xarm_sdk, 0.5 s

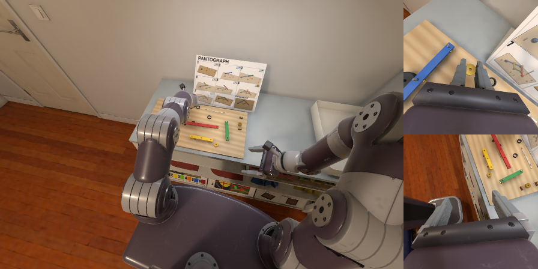R 335 -72 211, 13 67 -73, 99 -4 14, 94. L 682 363 72, 56 42 -71, 60 -80 0, 23. Base. Head 19 57. Camera 9 23 842, 51 18 -84, 33 -95 0
right.set_servo_cartesian([335.5, -71.9, 211.0, 169.4, -41.8, 94.7])
right.set_gripper_position(850)
left.set_servo_cartesian([682.5, 362.6, 71.8, -179.9, -44.5, 36.6])
left.set_gripper_position(211)
base.move(0.0, 0.0, 0.0)
head.move(19.0, 57.1)

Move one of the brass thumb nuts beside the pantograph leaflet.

right.set_servo_cartesian([335.8, -71.8, 210.8, 169.4, -41.9, 94.7])
left.set_servo_cartesian([702.6, 370.9, 53.9, -180.0, -44.7, 36.5])
left.set_gripper_position(0)
